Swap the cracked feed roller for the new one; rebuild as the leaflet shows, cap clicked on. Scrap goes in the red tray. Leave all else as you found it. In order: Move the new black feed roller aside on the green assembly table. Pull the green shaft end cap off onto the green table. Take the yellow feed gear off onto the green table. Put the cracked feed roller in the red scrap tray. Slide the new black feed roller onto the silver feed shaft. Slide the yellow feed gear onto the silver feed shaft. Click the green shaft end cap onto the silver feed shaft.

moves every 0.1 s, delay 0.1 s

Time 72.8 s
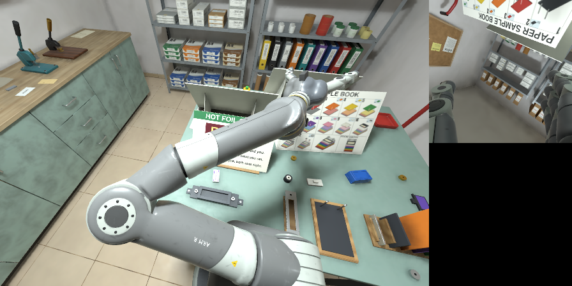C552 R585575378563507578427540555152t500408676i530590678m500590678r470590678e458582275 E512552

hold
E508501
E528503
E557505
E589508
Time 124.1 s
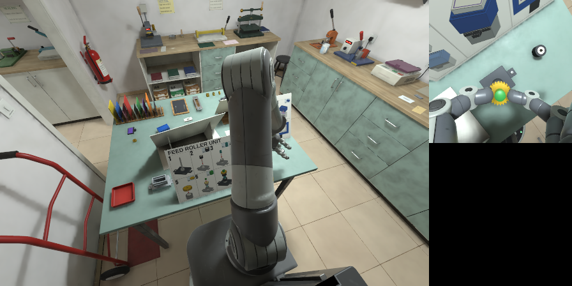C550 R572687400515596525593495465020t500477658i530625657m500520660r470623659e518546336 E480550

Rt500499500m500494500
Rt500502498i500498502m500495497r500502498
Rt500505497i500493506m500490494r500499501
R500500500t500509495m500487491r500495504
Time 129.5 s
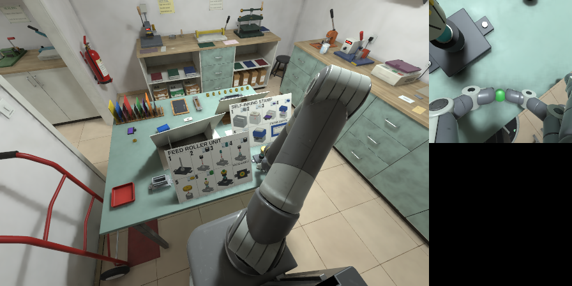C550 R581714375521595522592489463013t500480658i530612667m500517661r470613667e567553331 E480550

Rt500501499m500497499
Rt500501500m500499500
Rt500499500m500501500
Rt500497500m500503500
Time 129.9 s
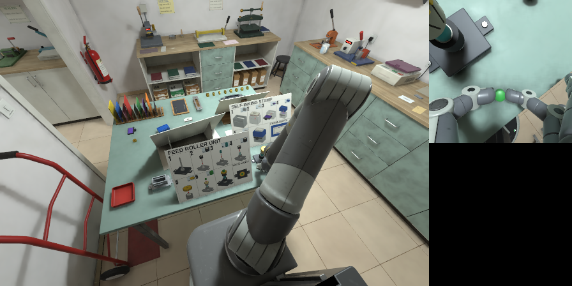C550 R581714375521595522592489463014t500480658i530612667m500517662r470613667e567553331 E480550

Rt500495500m500504499
Rt500493501i500503498m500506499r500503498
Rt500493501i500507495r500507494
Rt500494500i500509493m500503499r500509493
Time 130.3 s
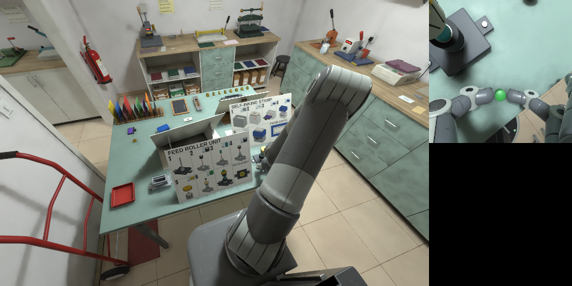C550 R581714375521595522592489463021t500477658i530612666m500521661r470613666e567553331 E480550

R500501500t500495500i500509493r500508493
Ri500506495r500506495
R500495500i500504497
R500485500m500499500r500502498
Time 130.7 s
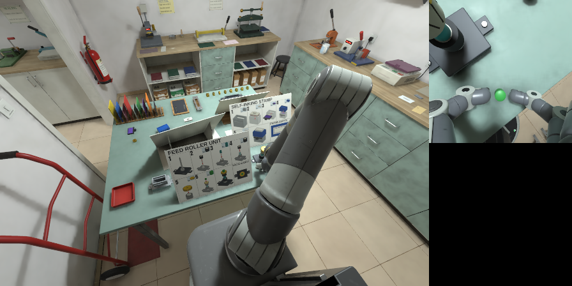C550 R581714375520595522592489463029t500472657i530623658m500524660r470623658e566552331 E480550

R500480500t500492500i500501499m500508500
R500484501499500501500t500492500m500510500r500501499
R499489502t500494500
R499491503498500501500
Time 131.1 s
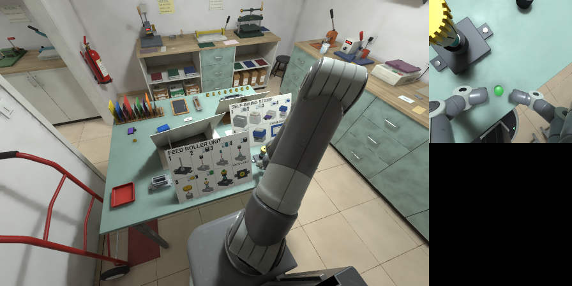C550 R581707375519596522592490463042t500465658i530624657m500531660r470624657e556546330 E480550

R499491503
R498491504499500500500
R499491502499500500500
R500490503
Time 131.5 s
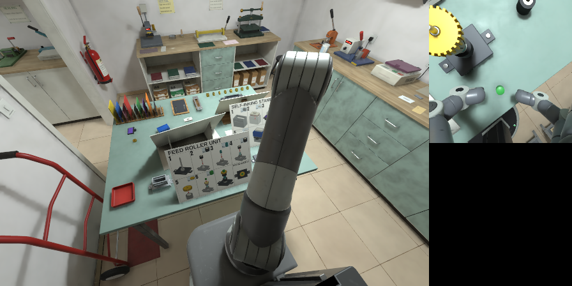C550 R581703376519596520592490463047t500464657i530624657m500534660r470625657e543545334 E480550

R499490503498500501500
R498486506497500502500
R497480510496500502500e464501502
R497475511495500502500e469500499
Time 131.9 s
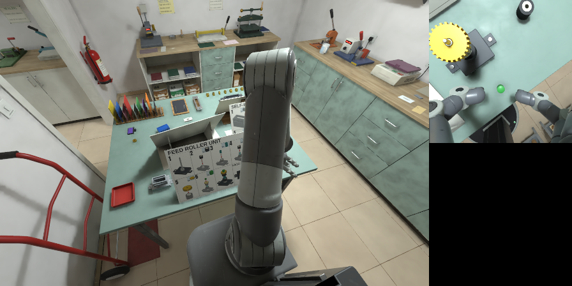C550 R580697379516597518593491464047t500464658i530624657m500534660r470625657e524546336 E480550

R496473513494499503500
R493471520492499504500
R491473527491500505500
R488486534491500505500
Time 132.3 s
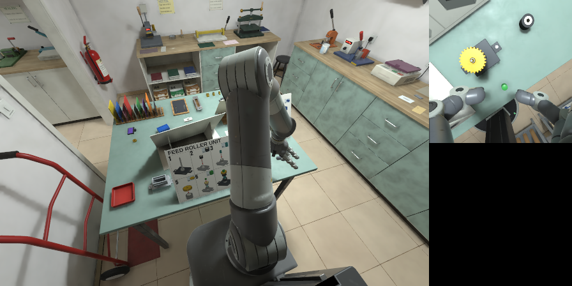C550 R578686384512599510593492465047t500464658i530624657m500534660r470625657e515546336 E480550

R488497534493499504500
R491502527495499503500
R494501516497500502500
R497500507
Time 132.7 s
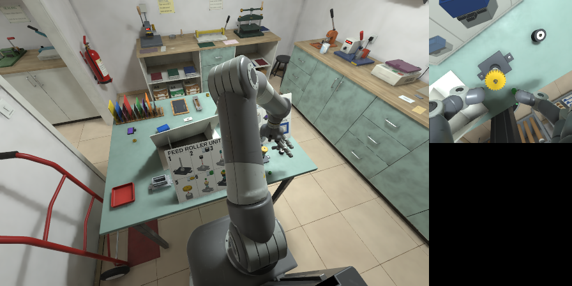C550 R573682398506600498594494466047t500464658i530624657m500534660r470625657e511555344 E480550

hold
hold
hold
R500506500t500500501m500499500
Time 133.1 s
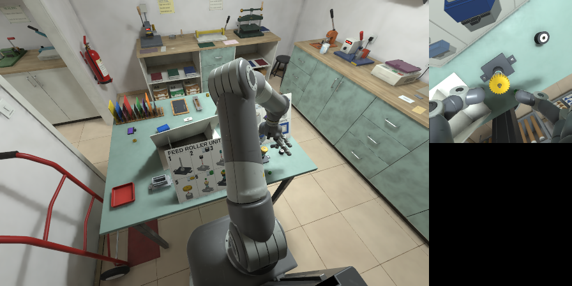C550 R572682399505600498594494466047t500464658i530624657m500534660r470625657e511555344 E480550

R500512500t500501501i500496503m500497499r500496504
R500516500t500500501i500499500m500499500r500500501
R500516500t500501499i500496503m500497499r500496504
R500513499t500501500i500503498m500500501r500501499
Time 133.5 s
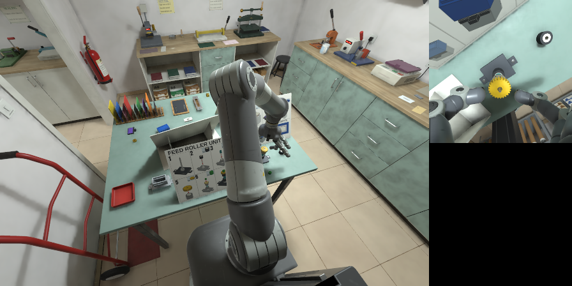C550 R572687399505600498594494466045t500464658i530622659m500532660r470624658e512558347 E480550

R500509500i500501500m500497500r500499500
R499505500i500503498m500501501r500503497
Rm500501500r500505496
Rr500503497
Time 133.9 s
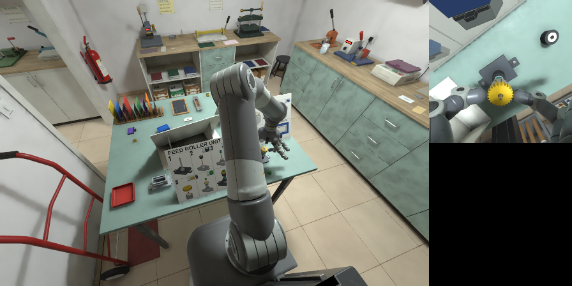C550 R572691399505600498594494466043t500465658i530624658m500531660r470620661e512560348 E480550

Rt500506500m500495500r500504496
Rt500507500m500495500
Rm500495500
Rt500500499m500499499
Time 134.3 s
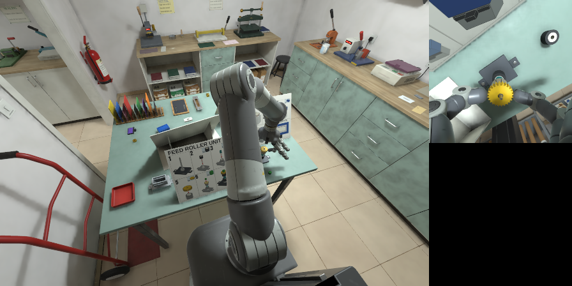C550 R572691399505600498594494466038t500469658i530624657m500530660r470624657e512559348 E480550

Rt500500499i500498501m500496498r500497503
Ri500496504r500494505
Ri500495504r500493506
Rt500502499i500492506r500492506
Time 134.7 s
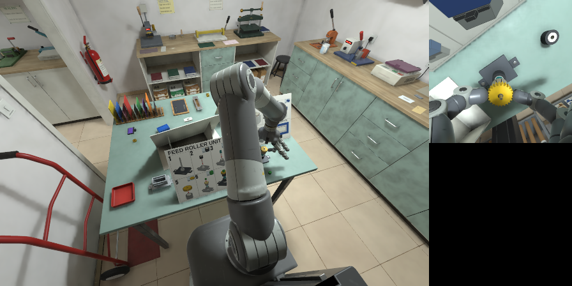C550 R572691399505600498594494466038t500468658i530622659m500529660r470621660e512559348 E480550

Rr500492506
Ri500493505r500493505
Ri500495504
R500499500
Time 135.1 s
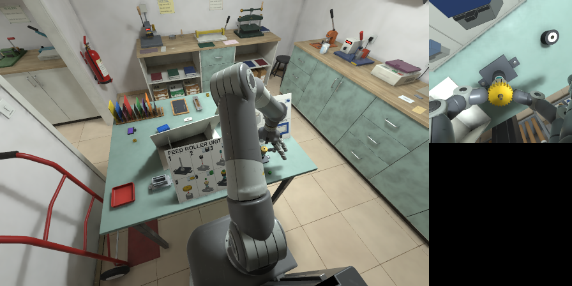C550 R572691399505600498594494466037t500469658i530615665m500529660r470613666e512559348 E480550

R500493500
R500487500
R500484500
R501484499i500501499m500497499
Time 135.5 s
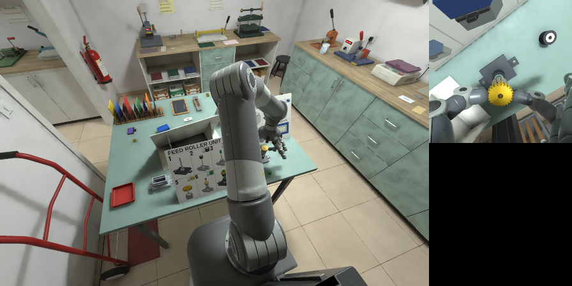C550 R572687399505600498594494466037t500469658i530611668m500529660r470612667e512557346 E480550

R508486497500501501500t500501500r500501500
R517490494500502501500
R529495491500504500500
R538499488500506500500r500501499
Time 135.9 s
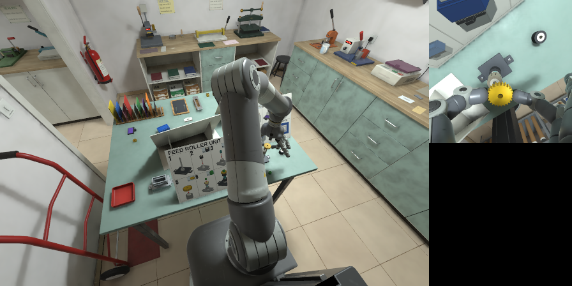C550 R576682398505600499593495465037t500468658i530612667m500529660r470613667e514555344 E480550

R544501485500508500500r500502498
R544504485500508500500
R538516487500507500500r500499500
R531530490500507500500
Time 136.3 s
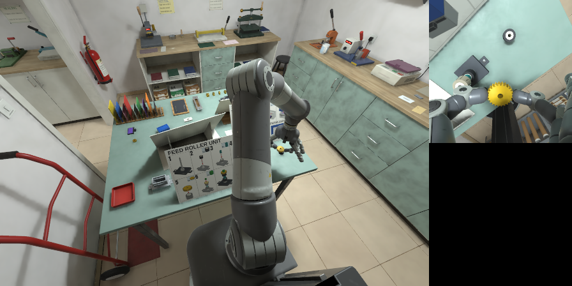C550 R596683391504600498588495454038t500468658i530612667m500529660r470614665e527559349 E480550

R528537491500508499500
R526538491500508499500
R523537492500507499500
R520536493501506499500
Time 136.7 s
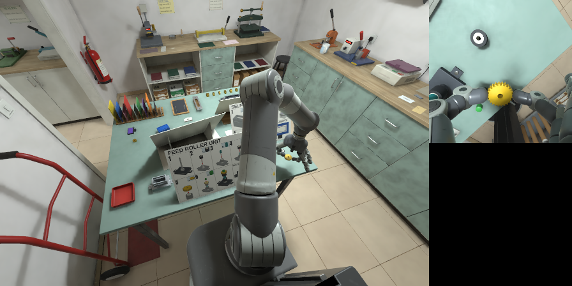C550 R607697387504600496583495445038t500468658i530612667m500529660r470612666e534568354 E480550

R513532496501504500500
R506526498
R501519499
R499511500
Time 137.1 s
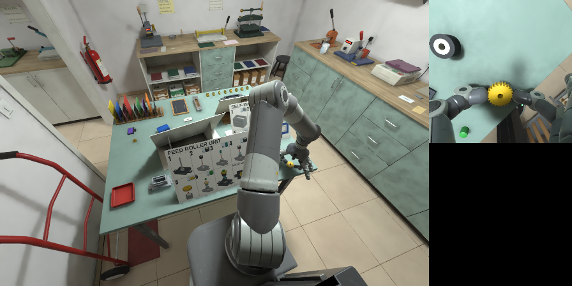C550 R613713385503600496580495440038t500468658i530612667m500529660r470612666e542579359 E480550

R499505500
hold
hold
Rm500499500
